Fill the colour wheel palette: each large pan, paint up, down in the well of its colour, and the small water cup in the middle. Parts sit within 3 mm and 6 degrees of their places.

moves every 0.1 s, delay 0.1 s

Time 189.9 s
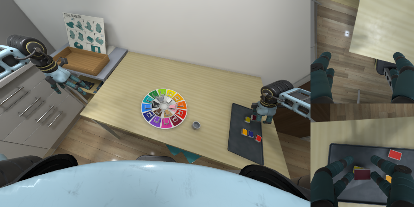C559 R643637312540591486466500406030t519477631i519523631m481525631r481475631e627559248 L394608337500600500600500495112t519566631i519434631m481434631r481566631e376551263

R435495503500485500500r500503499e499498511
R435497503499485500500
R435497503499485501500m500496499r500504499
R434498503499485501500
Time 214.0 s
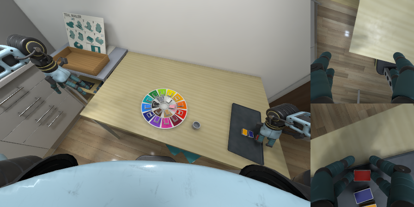C559 R648650284533591473436500423019t519482629i519517629m481523631r481476631e628556236 L394608337500600500600500495112t519566631i519434631m481434631r481566631e376551263

Rm500500501
R499495499t500491503
R500488499m500499500r500501500
R496478501500498500500
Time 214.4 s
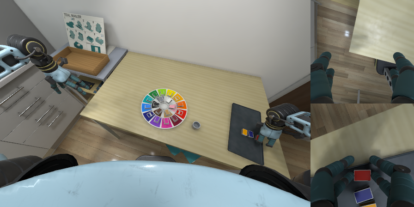C559 R647649284533591473436500423029t519477631i519522631m481525632r481475631e628556236 L394608337500600500600500495112t519566631i519434631m481434631r481566631e376551263

R489469504500494500500m500498499r500502500
R475467510500488500500m500497499
R460472516500481500500
R449480521500476500500
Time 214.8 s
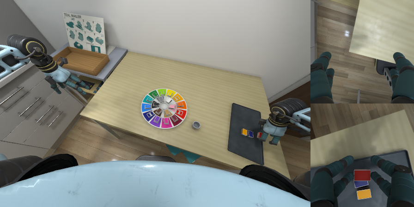C559 R643639287535591476443500418030t519477631i519523631m481525631r481475631e628554232 L394608337500600500600500495112t519566631i519434631m481434631r481566631e376551263

R442487525500473500500r500503500
R440492525500472500500
R439494525500472500500m500497500
R439496525500472501500r500504499
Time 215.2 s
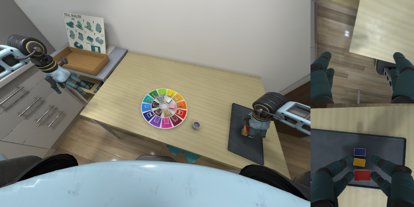C559 R624635295541590488472500404030t519477631i519523631m481525631r481475632e628555235 L394608337500600500600500495112t519566631i519434631m481434631r481566631e376551263

R439497525500471501500e497511536
R439498526500471501500m500496499e494510540
R439499525500471500500
R439499525500471500500r500504499
